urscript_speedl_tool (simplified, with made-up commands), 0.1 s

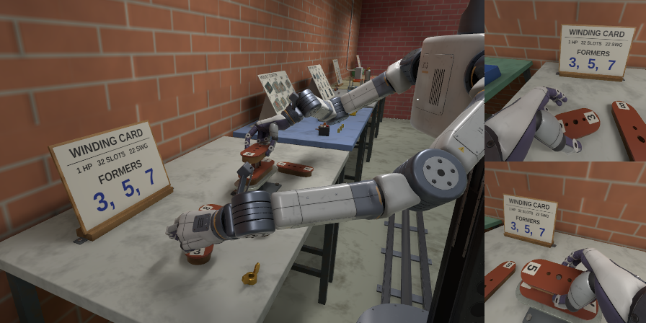R 53 308 1005, -33 84 -42, -89 -12 45, 53, tips 15 13 124, 24 84 125, 6 78 125, -10 42 56, -22 42 51. L -98 393 626, -6 76 64, 99 11 -3, 83, tips 15 2 124, 24 -96 125, 6 -95 125, -10 -40 66, -22 -39 60. Base. Camera 449, 0 33 94, 100 0 0

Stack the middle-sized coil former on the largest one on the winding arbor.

right: speedl(in_tool([-0.010, -0.006, 0.034, 0.00, 0.00, 0.00]), a=5)
right: rq_move(153)
right: set_thumb([0.000, 0.000, 0.000])
right: set_index([0.000, 0.000, 0.000])
right: set_middle([0.000, 0.000, 0.000])
right: set_ring([0.000, 0.000, 0.000])
right: set_little([0.000, 0.000, 0.000])
left: speedl(in_tool([0.000, 0.000, 0.000, 0.00, 0.00, 0.00]), a=5)
left: rq_move(35)
left: set_thumb([0.000, 0.000, 0.000])
left: set_index([0.000, 0.000, 0.000])
left: set_middle([0.000, 0.000, 0.000])
left: set_ring([0.000, 0.000, 0.000])
left: set_little([0.000, 0.000, 0.000])
set_base([0.000, 0.000, 0.00])
